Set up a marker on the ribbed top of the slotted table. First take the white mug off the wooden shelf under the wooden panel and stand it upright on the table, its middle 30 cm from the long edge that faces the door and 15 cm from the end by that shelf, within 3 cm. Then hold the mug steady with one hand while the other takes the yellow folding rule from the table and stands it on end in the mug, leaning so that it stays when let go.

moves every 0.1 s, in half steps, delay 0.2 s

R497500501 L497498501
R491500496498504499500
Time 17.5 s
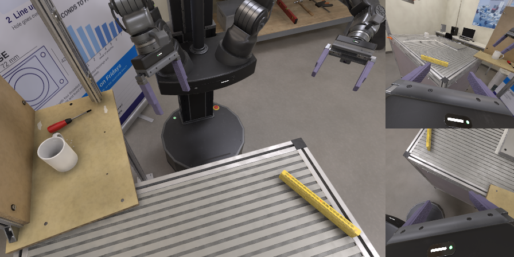C555 R480623358528591468442489419110e438553461 L600627377443527422420504560110e600571495

R478502491496512498500
R463504485494520498500
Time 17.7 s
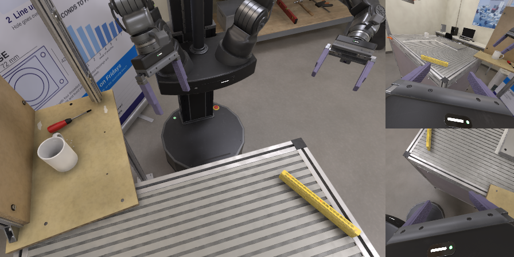C555 R480623358528591468442489420110e438553461 L600627377443527422420504560110e600571495

R453506478493526497500
R443508475491530496500
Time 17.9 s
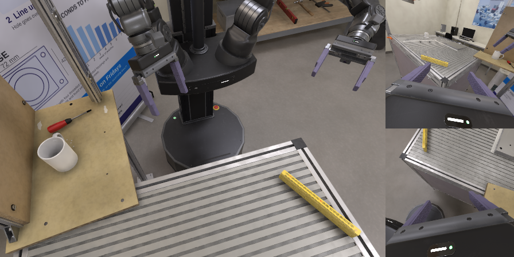C555 R477624357527590465437489423110e438554462 L600627377443527422420504560110e600571495

R435508473491534496500
R433508474489536495500
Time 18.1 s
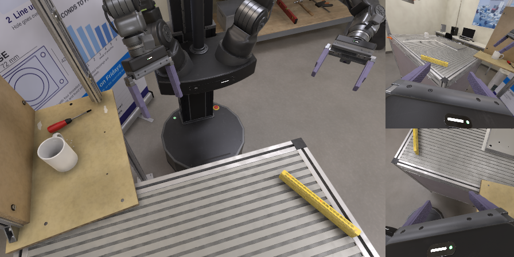C555 R471624354524588459429487431110e439554463 L600627377443527422420504560110e600571495

R433510474488536497500
R432508476488536497500
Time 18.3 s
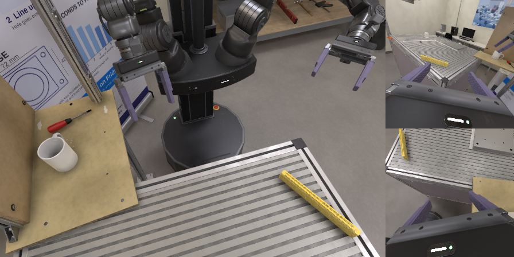C555 R464625351519586453420486441110e441554465 L600627377443527422420504560110e600571495

R430510480491536496500 L500500500
R430508482491536496500
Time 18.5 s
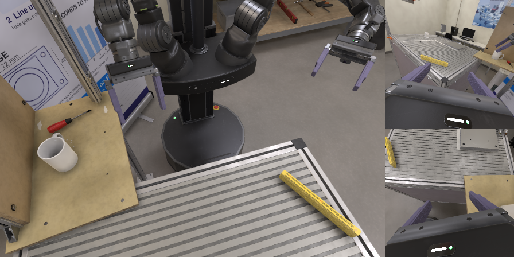C555 R457627348514584447413485453110e443554466 L600627377443527422420504560110e600571495

R430510482488536497500
R428510485488534497500e537494494
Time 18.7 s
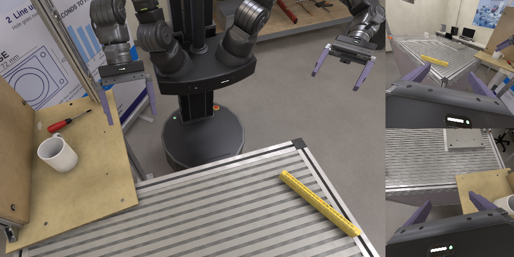C555 R451627346509582444408485463110e445553467 L600627377443527422420504560110e600571495

R429510488488534497500e548494488
R428508490488536497500e553494481
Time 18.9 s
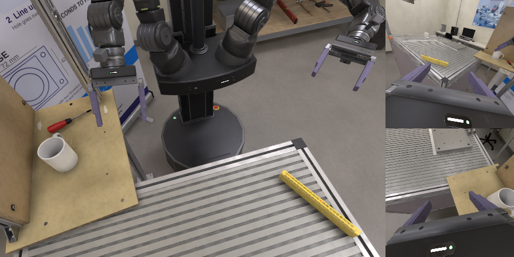C555 R442629344501579439403486480110e448553467 L600627377443527422420504560110e600571495

R429510494491536496500e551496476
R428510496491536496500e549496470
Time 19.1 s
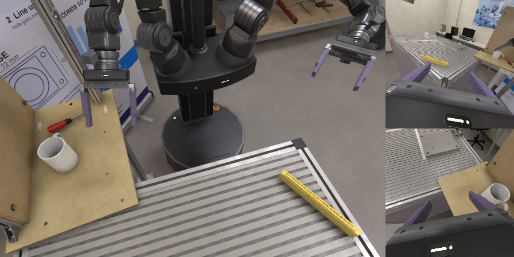C555 R436630343496577437401486490110e453552465 L600627377443527422420504560110e600571495

R427510498488536497500e546496467
R426510500488536497500e541498463
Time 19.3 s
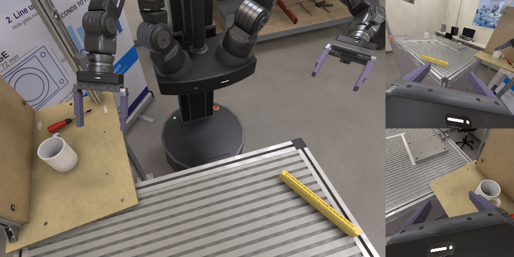C555 R426631342486575435401488508110e458552463 L600627377443527422420504560110e600571495

R428510503489536495500e536500459
R429510505491536496500e533502457
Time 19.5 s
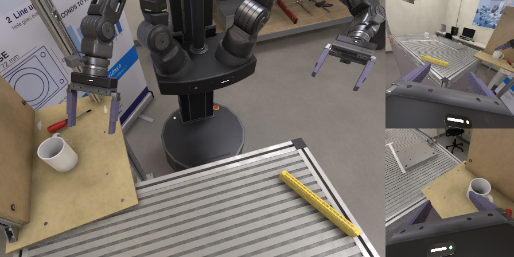C555 R418632342478572434403490522110e463551459 L600627377443527422420504559110e600571495

R428510507491534496500e528502453
R435510506490532498500e523502455
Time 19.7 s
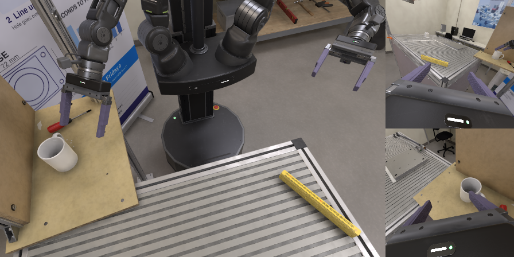C555 R410633342470570435407493535110e467551454 L600627377443527422420504560110e600571495

R441508506492528499500e517502459
R453508504493524497500e513504464
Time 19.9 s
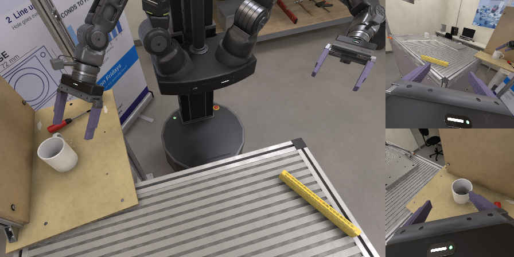C555 R402635342463568437412496547110e470551449 L600627377443527422420504560110e600571495

R462506502494520498500e509504467
R476502501496512498500e507502477
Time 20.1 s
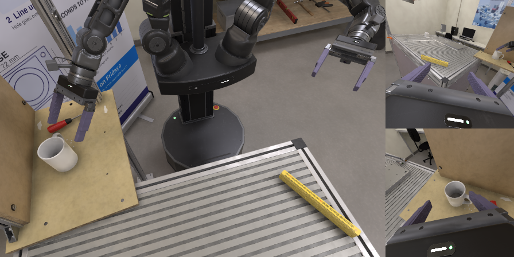C555 R398636343458567438416497554110e471551445 L600627377443527422420504560110e600571495

R488500502e504502491
Re503500499
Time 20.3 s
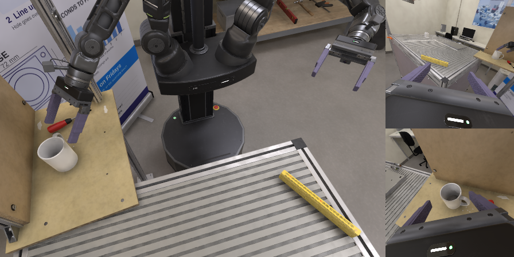C555 R393636343454566441421500561110e472552441 L600627377443527422420504560110e600571495

hold
hold
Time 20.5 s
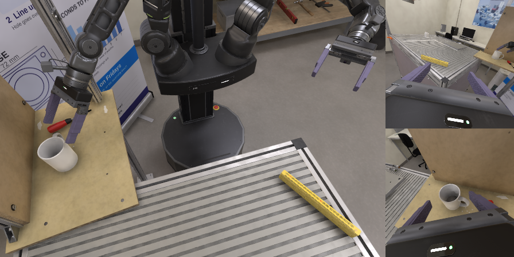C555 R392636343453566441422501562110e473552440 L600627377443527422420504560110e600571495

R498502499
R491510490
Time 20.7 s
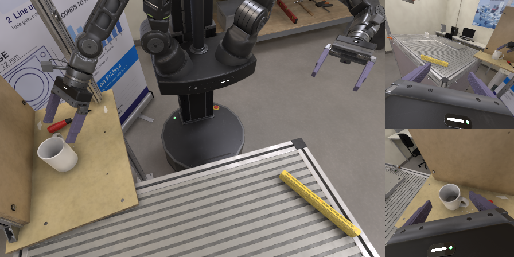C555 R392636343453566441422500562110e473552440 L600627377443527422420504560110e600571495

R482522480
R474536470
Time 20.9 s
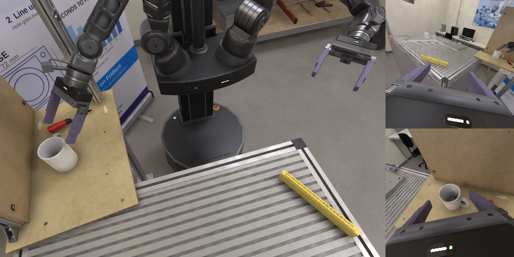C555 R392637343453566441422500562110e473552440 L600627377443527422420504560110e600571495

R469544465
R471542466
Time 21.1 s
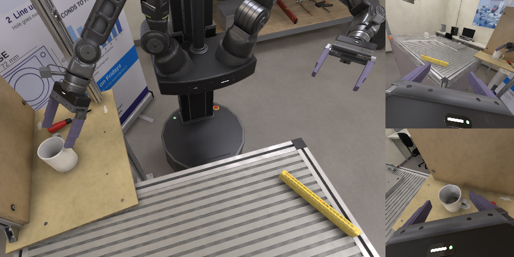C555 R390640340453566441422500562110e469552437 L600627377443527422420504560110e600571495

R475536470
R479526476
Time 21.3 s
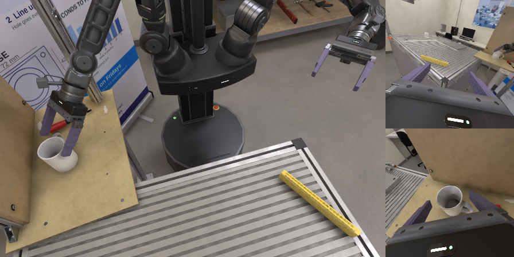C555 R386645336453566441422500562110e461551432 L600627377443527422420504560110e600571495

R485518483
R493508491
